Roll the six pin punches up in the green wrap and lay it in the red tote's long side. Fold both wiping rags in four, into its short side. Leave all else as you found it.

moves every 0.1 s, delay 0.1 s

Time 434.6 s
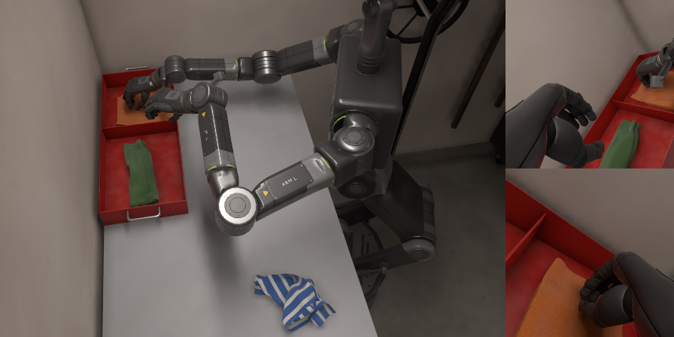C552 R398802555469595500405469500003t515537624i521556626m504556625r488557621l472559610e513770569 L438749494469594515584534457030t515476624i521431625m504431625r488430622l473428609e491733401

R501505500
hold
hold
L501499501
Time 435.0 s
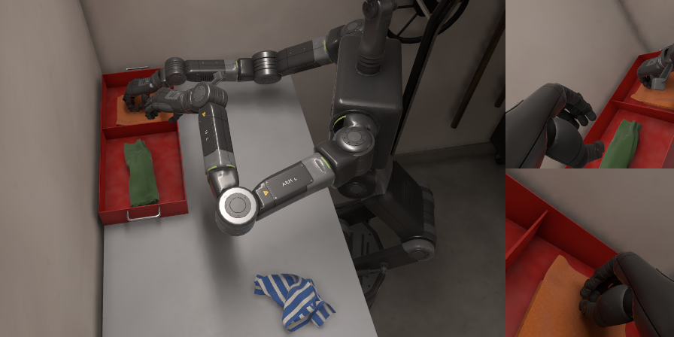C552 R398803555469595500405469500002t515539624i521556626m504556625r488557621l472559610e513770569 L438749494469594515584534457030t515476624i521431625m504431625r488430622l473428609e491733401

hold
Rt500498501
R502501501
R503500501t501497501
R505500501
R507500502500500499500
R508500502t500496501
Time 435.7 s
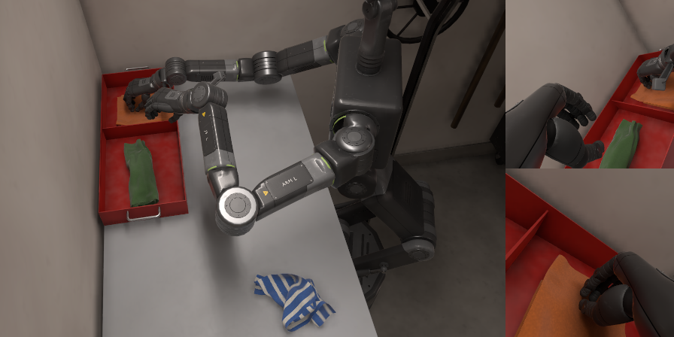C552 R399803555469595500405469500002t515539624i521556626m504556625r488557621l472559610e514771569 L438749494469594515584534457030t515476624i521431625m504431625r488430622l473428609e491733401

R508500502 L501499501500499500500
R508500502
R507500502t499496501
R507500502500500499500e503501506 L501499500
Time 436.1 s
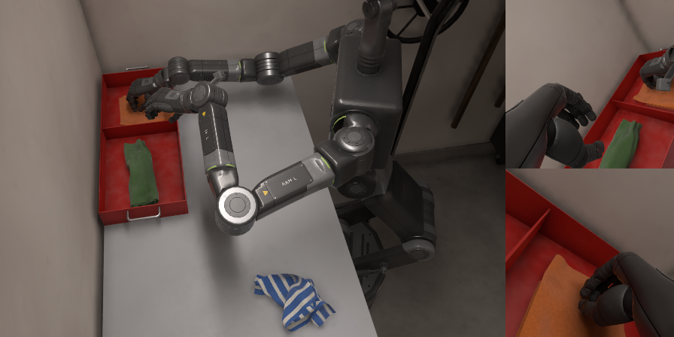C552 R401803555469595500405469500002t516538624i521556626m504556625r488557621l472559610e516773571 L438749494469594515584534458030t515476624i521431625m504431625r488430622l473428609e490733401

R508500501t499496501
R508500502
R508501502t499496500
R506500502500500499500
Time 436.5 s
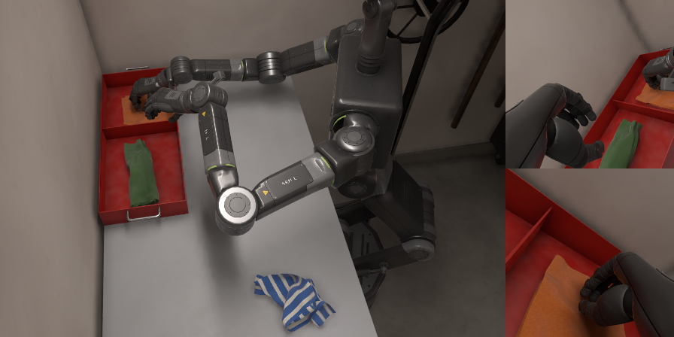C552 R404803556470595500405470499003t515538625i521556626m504556625r488557621l472559610e518775573 L438749494469594515584534458030t515476624i521431625m504431625r488430622l473428609e490733401

hold
Rt500495501
hold
hold
R500500504
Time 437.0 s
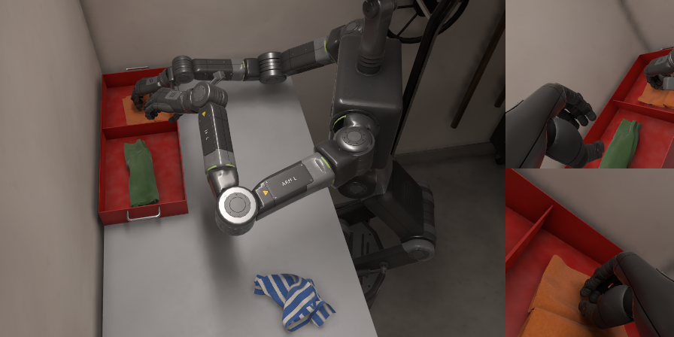C552 R405803556471596500404471499004t515537624i521556626m504556625r488557621l472559610e518775574 L438749494469594515584534458030t515476624i521431625m504431625r488430622l473428609e490733401

R499500507
R498500509
R498500509
R497500510t499497502
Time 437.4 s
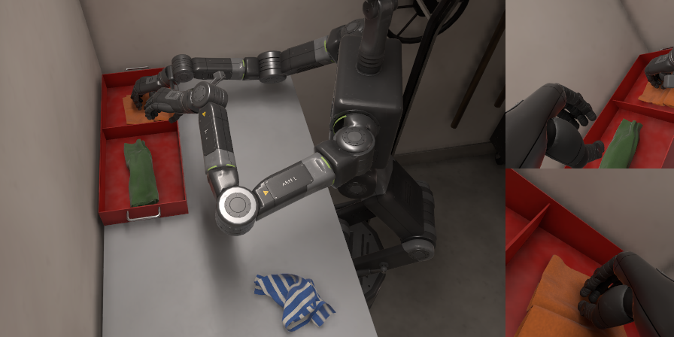C552 R404803558471596500404471499005t516536624i521556626m504556625r488557621l472559610e518774574 L438749494469594515584534458030t515476624i521431625m504431625r488430622l473428609e490733401

R498500510
R498501509t498498501
R498501509
R498501510t498498500
